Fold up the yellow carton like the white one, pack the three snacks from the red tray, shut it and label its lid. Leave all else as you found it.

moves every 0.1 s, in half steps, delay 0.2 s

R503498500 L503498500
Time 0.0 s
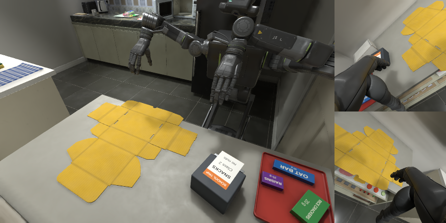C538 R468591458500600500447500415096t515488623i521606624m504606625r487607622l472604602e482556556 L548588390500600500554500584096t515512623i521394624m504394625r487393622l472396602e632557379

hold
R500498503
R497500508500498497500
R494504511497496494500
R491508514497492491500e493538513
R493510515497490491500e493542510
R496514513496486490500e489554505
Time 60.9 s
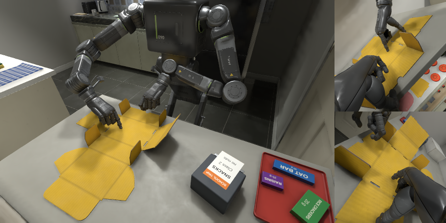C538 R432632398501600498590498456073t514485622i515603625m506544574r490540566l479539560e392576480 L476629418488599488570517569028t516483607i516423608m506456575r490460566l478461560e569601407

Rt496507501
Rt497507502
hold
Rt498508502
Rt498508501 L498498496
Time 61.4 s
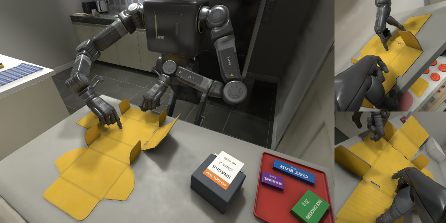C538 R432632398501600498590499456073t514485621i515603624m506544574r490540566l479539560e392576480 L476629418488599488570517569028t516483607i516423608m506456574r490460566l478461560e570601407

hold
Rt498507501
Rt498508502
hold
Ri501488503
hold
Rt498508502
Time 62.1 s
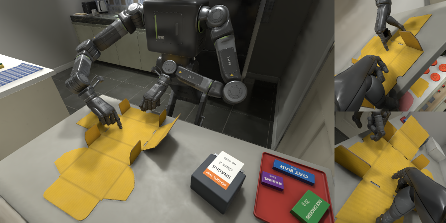C538 R432632398501600498590499456073t515485621i515603625m506544574r490540566l479539560e392576480 L476629418488599488570517569028t516483607i516423608m506456574r490460566l478461560e570601407

Rt498507501 L496506494502500498500
L493520486506500494500
L489530479511500491500
Rt498507502 L491530481508500493500
Rt498507501 L493522486504500496500
L493514486502500498500
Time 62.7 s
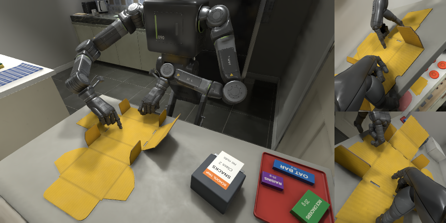C538 R432632398500600499590499456073t515486621i516604624m506544574r490540566l479539560e392576480 L475633416492599493571511569028t516483607i516423608m506456575r490460566l478461560e569601407

L493508484
L493508480
L493508482
Lt500499500
hold
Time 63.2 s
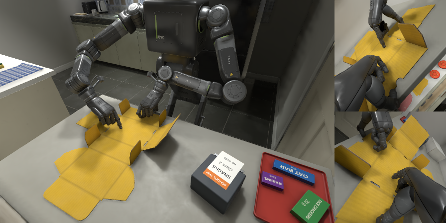C538 R432632398500600498590499456073t515486621i515604624m506544574r490540566l479539560e392576480 L473635413494600494571508569029t516484607i516423608m506456574r490460566l478461560e568600406

hold
Lt499498499
L497510488
L495510486t499497499
L493508484
L493504484
Rt499507502 L493500484
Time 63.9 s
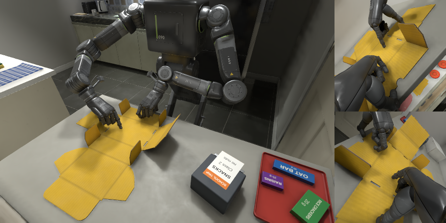C538 R432632398500600498590499456073t514486621i515604624m506544574r490540566l479539560e392576480 L473635413494600495572508569029t517484607i516423608m506456574r490460566l478461560e568600406

L495496486496498502500t498496499
L495490490494498506500t498496498
Rt499507502 L495486492491500509500t497495498e508496496
Rt499508502 L496480492489500511500t498495497
Rt499507501 L495476490487500513500t498495497
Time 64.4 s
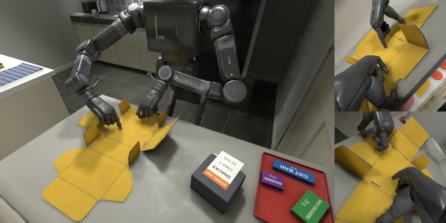C538 R432632397501600498589499455073t515485621i514603625m506544574r490540566l479539560e392576480 L473634412492599492571511570030t517484608i516423608m506456574r490460566l478461560e568600406

Ri503489503 L493470488487500513500
L491464485487500513500t498495497
Ri504488503 L489460479485500513500
L486458473487500513500
Ri505488503 L487460477489500511500t499496497
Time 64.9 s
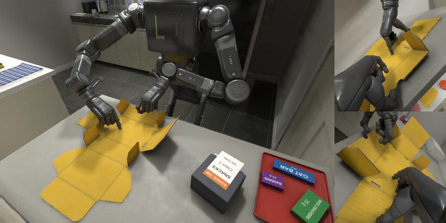C538 R432632397500600498589499455073t515485621i513603624m506544574r490540566l479539560e392576480 L473627411481597482569526567028t515483607i516423608m506456574r490460566l478461560e571599406

L498464498491500509500
Ri505488503 L509484523494500508500t500499498e507506508
L518526541496500504500t501501500e517516523
L520558539t502504502e522522531
Ri505487503 L511562521e520516525
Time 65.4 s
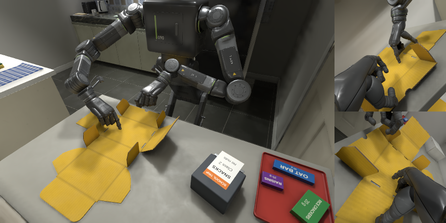C538 R431632397500600498589499455073t516486621i514604624m506544574r490540566l479539560e392576480 L472620411473593474566537565024t515478605i516423608m506456574r490460566l478461560e572599405

L500550498
L489528477
Ri505487504 L484508467502500498500
L482490465504500496500
Rt497507502 L484480467506500494500
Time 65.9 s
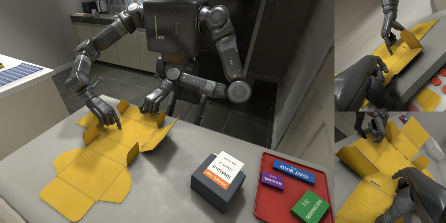C538 R431632397500600498589499455073t515486621i514604624m506544574r490540566l479539560e392576480 L473632413473593474566538565028t516482607i516423608m506456574r490460566l478461560e576602410

Rt497507501i505487503 L487470475506500492500
Ri506488503 L487462475508500493500e476478470
Ri506488503 L486462473508500493500t499500500e474476468
L482466467509500491500t499500499e472476470
L480474461511500489500e472476472
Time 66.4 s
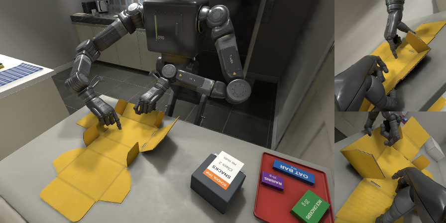C538 R431632397500600498589499454073t515486621i515604624m506544574r490540566l479539560e392576480 L470625406479595479568530567028t517483607i516423608m506456574r490460566l478461560e572598405

L479480457511500491500t498499499e474476474
L479486457508500493500t498498499e477478479
L482492463506500494500
L489498475504500496500t498498499
hold
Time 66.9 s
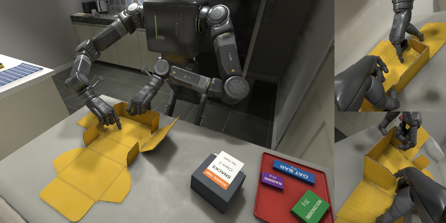C538 R431632397500600498589499454073t515486621i515604624m506544574r490540566l479539560e392576480 L466620398486598487570519569029t517483607i516423608m506456575r490460566l478461560e565592398

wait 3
Rt497507502
hold
L499504490502500498500t497503502i499496502
L494510474506504492500t497510511i499491511
L490514461511506489500t496515516i499487517
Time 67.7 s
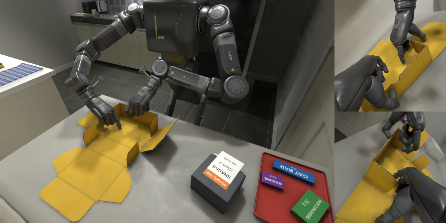C538 R432632397501600498589499454073t515485621i515603624m506544574r490540566l479539560e392576480 L465620396487599488571517569028t516483606i516423608m506456574r490460566l478461560e564591397

Rt496508501 L484514465513504487500t494517514i500484513
Rt496507501 L481514477513500485500t493514506i501487506
L482518493513500485500t497509501i501489500
Rt496507501 L486522505513500487500t504503501i500492499
Rt496508501 L489522509511500489500t508498501
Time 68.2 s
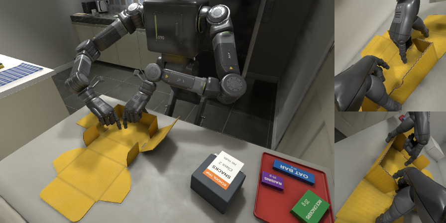C538 R432632397500600498589499454073t515485621i515603624m506544574r490540566l479539560e392576480 L463622391498600499573502568067t508511622i515401625m506456575r490460566l478461560e559588394

L493522510509500491500t507496501
Rt496507501 L495524510t505496501
L500528508502500496500t502497501
L504534506t502497501
L506534502t500496501
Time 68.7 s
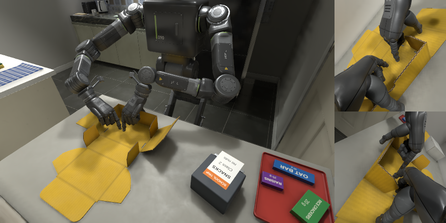C538 R431632397500600498589499454073t515486621i515604624m506544574r490540566l479539560e392576480 L461627394506600506573492567070t516511623i515395624m506456574r490460566l478461560e554589394

Lt500496501
Rt497507501 Lt499496501
L504516496
Lt499498500
Lt498505499
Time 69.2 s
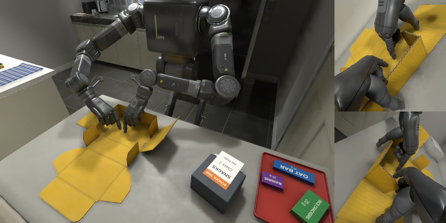C538 R431632397500600498589499454073t515486621i515604624m506544574r490540566l479539560e392576480 L462630395505600505573493567067t517507624i515393623m506456574r490460566l478461560e555590396

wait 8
Li501502501
hold
Lt499499500
hold
R501534510t499513504i503485504
R499512510t500516503i501488502 L504520496t499499500i501503501
R498486508t500515503i500490501 L504524496t499499500
R496448504502498500500e484470501 L504526496t500498500i502503501
